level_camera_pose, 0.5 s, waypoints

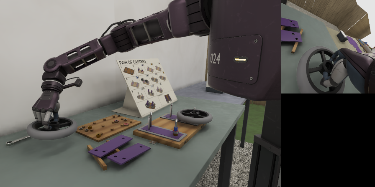R -276 236 577, 0 100 0, 2 0 -100, 19, tips 13 17 91, 14 59 92, 5 38 53, -8 36 47, -19 35 43. Base. Camera 307, 0 21 98, 100 -1 0
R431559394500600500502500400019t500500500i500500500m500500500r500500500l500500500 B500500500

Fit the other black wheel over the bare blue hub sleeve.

R441540382500600500510500400004t501508497i502490496m500500501
